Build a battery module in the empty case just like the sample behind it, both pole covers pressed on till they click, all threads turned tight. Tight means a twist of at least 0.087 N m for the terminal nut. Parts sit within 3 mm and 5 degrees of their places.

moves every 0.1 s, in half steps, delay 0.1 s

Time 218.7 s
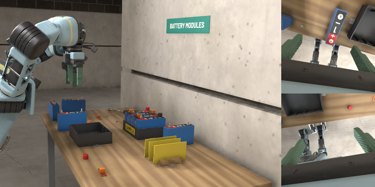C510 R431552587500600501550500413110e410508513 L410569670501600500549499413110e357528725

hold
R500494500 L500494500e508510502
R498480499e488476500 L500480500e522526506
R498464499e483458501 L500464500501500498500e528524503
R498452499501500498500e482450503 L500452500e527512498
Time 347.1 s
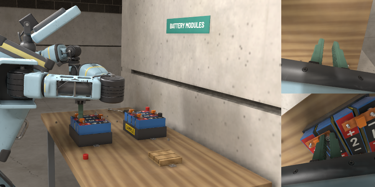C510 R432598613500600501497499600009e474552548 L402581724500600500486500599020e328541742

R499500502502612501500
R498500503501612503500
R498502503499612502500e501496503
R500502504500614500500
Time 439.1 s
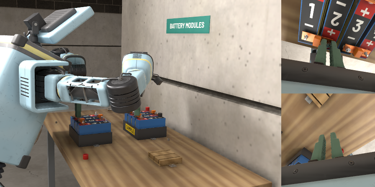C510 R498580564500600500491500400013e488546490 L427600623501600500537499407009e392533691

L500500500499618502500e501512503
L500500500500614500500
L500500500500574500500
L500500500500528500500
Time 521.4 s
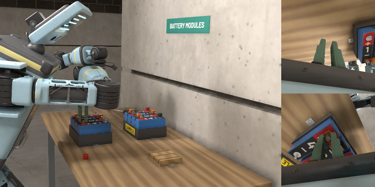C510 R437599602500600502400500495014e470554532 L445581681500600500498500400013e381541721

hold
hold
hold
R500500500500522500500
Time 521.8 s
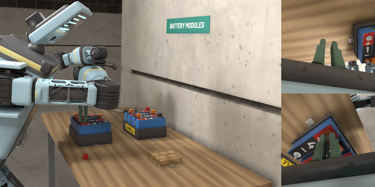C510 R437599602500600502400500495009e470554532 L445581681500600500498500400013e381541721

R500500500500566500500
R500500500499600502500e500496500
R500500500499610502500
R499500502500612500500
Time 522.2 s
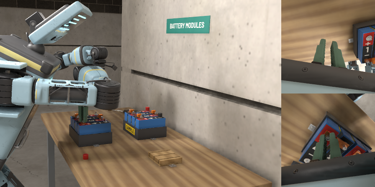C510 R437599602500600501407499538009e470554532 L445581681500600500498500400013e381541721

R499500502500614500500
R499500502499614502500
R499500502499614502500
R499500502502612501500e500500500
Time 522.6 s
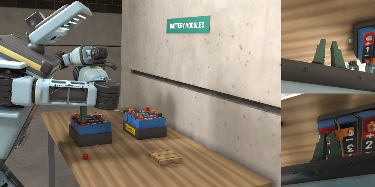C510 R437599602500600501467499595009e470555533 L445581681500600500498500400013e381541721

R499500502502612501500
R499500502499614502500
R499500502499614502500
R499500502502614501500
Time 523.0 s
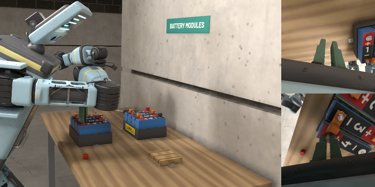C510 R437599602500600501549500587009e470555533 L445581681500600500498500400013e381541721

R499500502502612501500
R499500502500614500500e500500500
R499500502500614500500
R499500502502612501500
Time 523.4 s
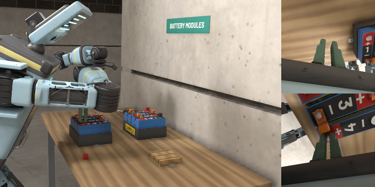C510 R437599602500600501598500519009e470556533 L445581681500600500498500400013e381541721

R501500503502612501500
R501500503502614501500
R501500503502614501500e500504500
R501500503500614500500
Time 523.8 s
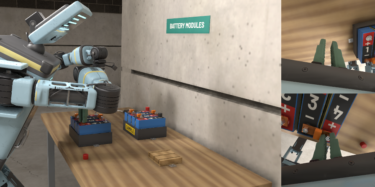C510 R437599602500600501579501439009e470558533 L445581681500600500498500400013e381541721

R501500503500614500500
R501500503502612501500
R501500503502614501500
R501500503500614500500e500504500
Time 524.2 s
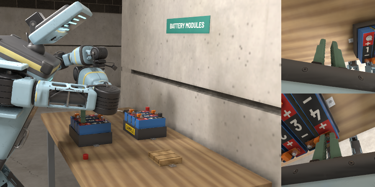C510 R437599602499600501507501400009e470559533 L445581681500600500498500400013e381542721

R501500503500600500500
R501500503500558500500
hold
hold
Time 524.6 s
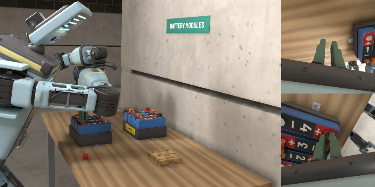C510 R437599602499600501443500418009e470560533 L445581681500600500498500400013e381542721

R500500500500500500510
R500500500500500500505
hold
hold
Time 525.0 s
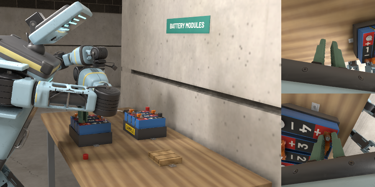C510 R437599602499600501441500419017e470560533 L445581681500600500498500400013e381542721

hold
R500490500e503484495
R502476501500498500500e506456494
R500478500500464500500e507432492
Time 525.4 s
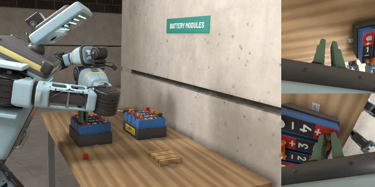C510 R437598602499600501442500419014e470559533 L445581681500600500498500400013e381541721

R500492500500420500500e505452491
R500498500500396500500e502484497
R500500500500388500500
R500500500501386498500
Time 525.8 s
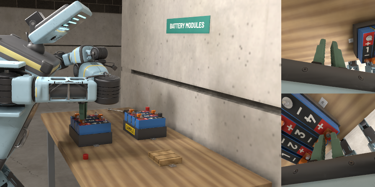C510 R437595602499600501488501401014e471550533 L445581681500600500498500400013e381541721

R500500500501386498500
R500500500500386500500
R500500500500388500500
R500500500500388500500e501496498
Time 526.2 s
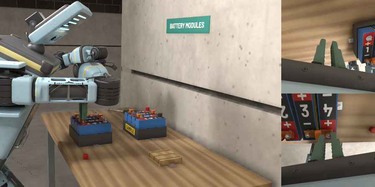C510 R437595602500600501567501426014e471551533 L445581681500600500498500400013e381541721

R500500500500386500500
R500500500500386500500
R500500500501386498500
R502500501501388498500
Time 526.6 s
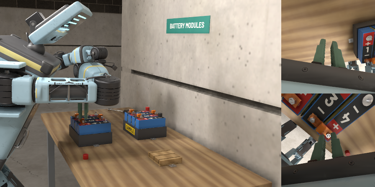C510 R437595602499600501600501502014e471551533 L445581681500600500498500400013e381541721

R500500500500388500500
R500500500500386500500e500496500
R500500500501386498500
R500500500501388498500
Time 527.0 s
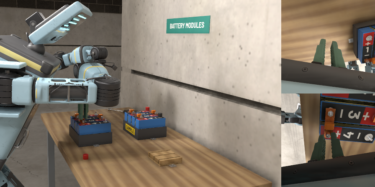C510 R437595602499600501564500576014e471551533 L445581681500600500498500400013e381541721

R500500500500388500500
R500500500500386500500
R500500500501386498500
R500500500501388498500e501496498
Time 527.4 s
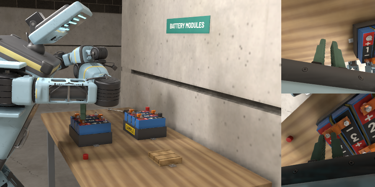C510 R437595602499600501485499599014e471552533 L445581681500600500498500400013e381541721

R500500500500388500500
R500500500500386500500
R500500500501386498500
R500500500501388498500
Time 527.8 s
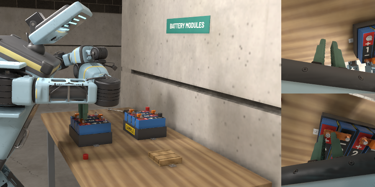C510 R437595602499600501416499554014e471552533 L445581681500600500498500400013e381542721

R500508500500414500500
R500520500500458500500
R500522500
R500512500
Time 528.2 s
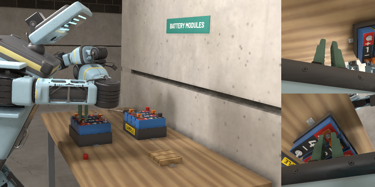C510 R437597602500600501400500496014e471553533 L445581681500600500498500400013e381542721

R500502500500500500500
R500500500
hold
R500500500500500500486
hold
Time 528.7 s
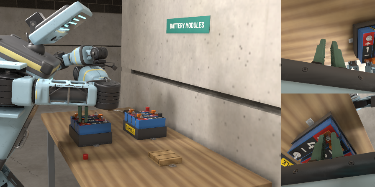C510 R437599602500600502400500495014e471554533 L445581681500600500498500400013e381542721

hold
hold
R500500500500526500500e501494498
R500500500500572500500
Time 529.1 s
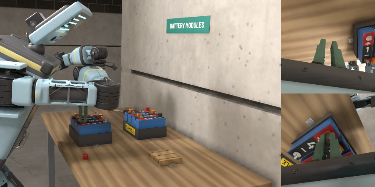C510 R437599602500600502400500495009e471554533 L445581681500600500498500400013e381542721

R500500500499602502500
R500500500499612502500
R499500502500614500500
R499500502500612500500
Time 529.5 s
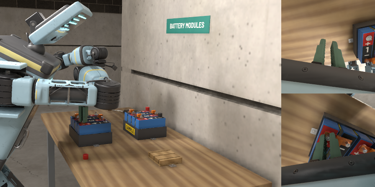C510 R437599602499600501419499558009e471554532 L445581681500600500498500400013e381542721

R499500502499612502500e500498500
R499500502499614502500
R499500502500614500500
R499500502502614501500
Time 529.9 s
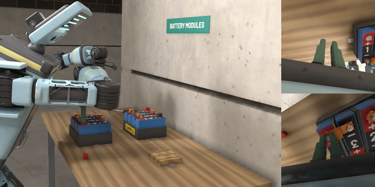C510 R437599602500600501490499600009e470554533 L445581681500600500498500400013e381541721

R499500502502612501500
R499500502500612500500
R499500502500614500500e500502500
R499500502502614501500
